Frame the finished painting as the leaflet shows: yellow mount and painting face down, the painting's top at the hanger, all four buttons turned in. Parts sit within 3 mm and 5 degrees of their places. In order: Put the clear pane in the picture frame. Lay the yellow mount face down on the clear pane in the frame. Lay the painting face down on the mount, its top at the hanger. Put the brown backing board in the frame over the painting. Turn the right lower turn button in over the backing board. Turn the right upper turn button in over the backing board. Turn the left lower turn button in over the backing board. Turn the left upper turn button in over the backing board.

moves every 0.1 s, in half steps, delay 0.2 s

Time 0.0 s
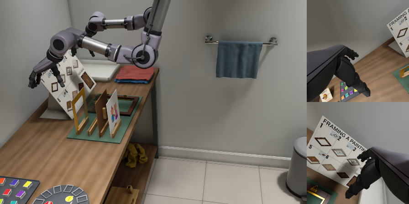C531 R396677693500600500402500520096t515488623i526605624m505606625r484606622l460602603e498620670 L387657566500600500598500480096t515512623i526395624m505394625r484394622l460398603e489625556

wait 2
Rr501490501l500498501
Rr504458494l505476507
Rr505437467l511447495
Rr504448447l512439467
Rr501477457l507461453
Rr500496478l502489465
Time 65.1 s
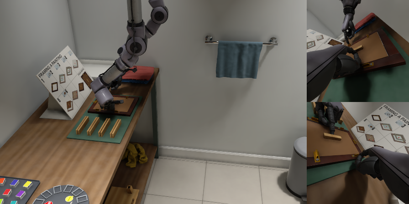C531 R434741700490599495414489451000t533578594i526607623m505540564r489537559l473537554e505629711 L434743643498599517513517402000t533422595i527388621m505460564r489462559l473464555e478632611

R507506482500458497500 Li498520505
R516506490500458497500i500504498
R518506497500458497500i500504498 Li498521505
R516506500500462497500
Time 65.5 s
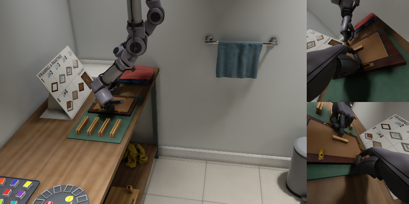C531 R433741697492599493430489430000t533578594i526610621m505540564r489537559l473537554e500631713 L434743643499599517513517402000t533422595i527389621m505460564r489462559l473464555e478632611

R509502502500464497500 L505516494
R493492499500476497500 L505500494i498521505
R483482496 L507480488484496500500
R509474476 L522468454486482499500
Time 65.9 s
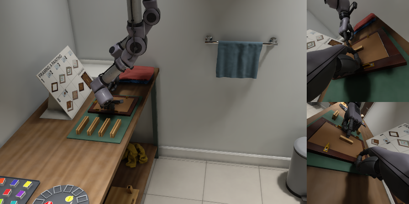C531 R431741699494599492445490417000t533578594i527612620m505540564r489537559l473537554e494632715 L434742643498599516513516402000t533422595i526392622m505460564r489462559l473464555e480632611

R542474457i500498501 L536466421491470498500i499512502
R573488441 L546476398496462499500i501493499
R566498443 L541490405499464502500i501486498
R539502465 L523498439499476502500i502485497
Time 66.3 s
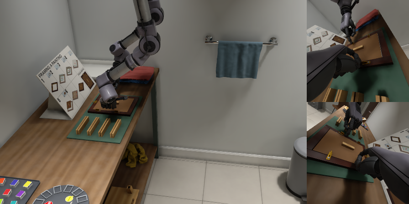C531 R438736691495599491447490416000t533578594i527611621m505540564r489537559l473537554e503630709 L440736629498599510530511405000t533422595i524409626m505460564r489462559l473464555e497630605

L509500476i501490497
L499500502500498500500i501493497
hold
Li500497499
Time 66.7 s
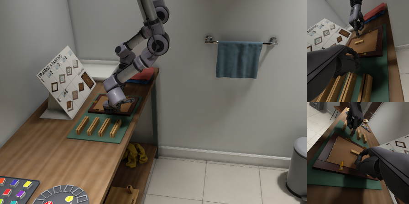C531 R443736687494599491447490416000t533578594i526610621m505540564r489537559l473537554e506628706 L443736622496599510540511409000t533422595i526393622m505460564r489462559l473464555e503628599

hold
R500508497 L506506502500492500500
R502522488 L516516505500480500500
R503532487500498500500 L522522505500470500500
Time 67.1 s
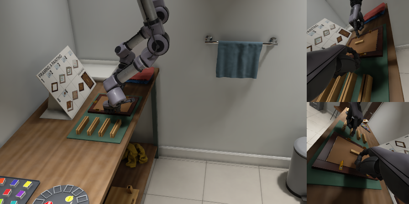C531 R443737687495599491447490416000t533578594i526610621m505540564r489537559l473537554e506629706 L443736622496599510542510410000t533422595i526390621m505460564r489462559l473464555e503628599

R501532493 L515524504499466502500
R498526499 L509518505499474502500
R499526502 L505512507500486500500
R500526500 L502506510
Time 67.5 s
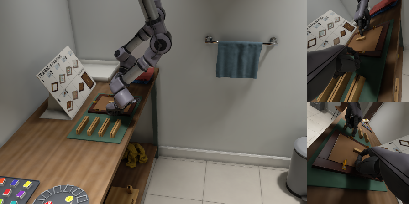C531 R443742685494599490448489415000t533578594i527613620m505540564r489537559l473537554e500630707 L447741623494599508560510421000t533422595i526390621m505460564r489462559l473464555e506627601

Ri500497502 L502502517
Ri499495503 L502500522499508502500
R501516498i499493503 L503502528500524500500
Ri499491504 L504504527500536500500i500497499
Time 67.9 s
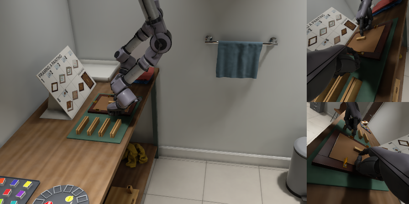C531 R443744685493599487448486416000t533578594i527619617m505540564r489537559l473537554e498631709 L447741626493599508560511421000t533422595i526392622m505460564r489462559l473464555e505627603

Ri499489505 L507504516498542499500
Ri499487506 L512504507500542497500i500496499
Ri499486506 L516504500500542497500
Ri498485506 L512504492498540499500
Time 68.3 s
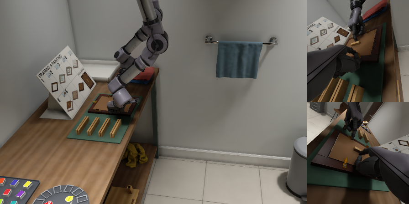C531 R443744685493599487448485416000t533578594i527619617m505540564r489537559l473537554e498631709 L447741630495599510538511408000t533422595i527389621m505460564r489462559l473464555e500629604

Ri498484506 L508504493498536499500
Ri498484507 L500500497i500503501
Ri498483507 L487494500498504496500
Ri498482507 L467492496500486497500i500504501
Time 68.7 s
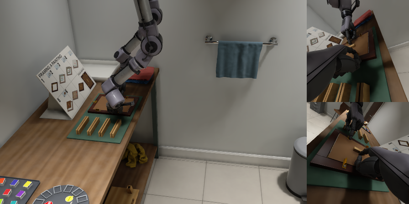C531 R443744684493599487449485416000t533578594i527617618m505540564r489537559l473537554e498631709 L445741629497599511519511402000t533422595i527386620m505460564r489462559l473464555e495631603

Ri498481507 L447492486500474500500i500503501
Ri498480507 L432494479499468502500
Ri498479507 L427496485500468500500
Ri498478507 L423500494500468500500
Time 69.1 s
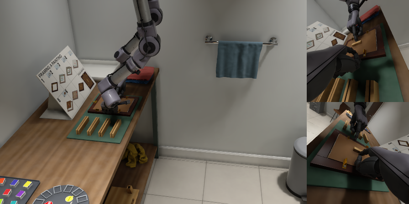C531 R443744684493599487448485416000t533578594i527616619m505540564r489537559l473537554e498631709 L436740627496599510535510407000t533422595i526390621m505460564r489462559l473464555e492631603

Ri498477507 L428504504500468500500
Ri498476507 L443506513499468502500
Ri497475507 L469504519499474502500
Ri497474507 L494504523500484500500
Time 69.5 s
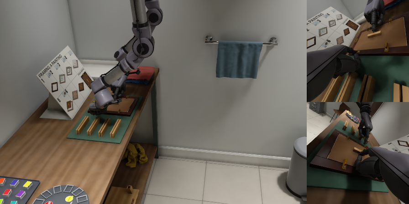C531 R442743684493599486448484416000t533578594i527615619m505540564r489537559l473537554e498631709 L421741627494599509555510417000t533422595i526390621m505460564r489462559l473464555e485632604

Ri497473507 L504504527
Ri497472507 L503502528500506500500
Ri497472507 L503502528500522500500
L506504531500536500500i501495498
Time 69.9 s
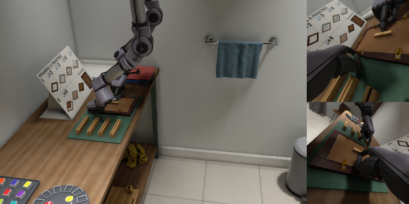C531 R442743683492599486448484416000t533578594i527612620m505540564r489537559l473537554e498631709 L419741631493599508560511421000t533422595i526394623m505460564r489462559l473464555e485632608

Ri497473506 L514506524498542499500
L518506512500542497500i501494498
Ri497472506 L520506503500542497500
L515506497500540497500i500497499
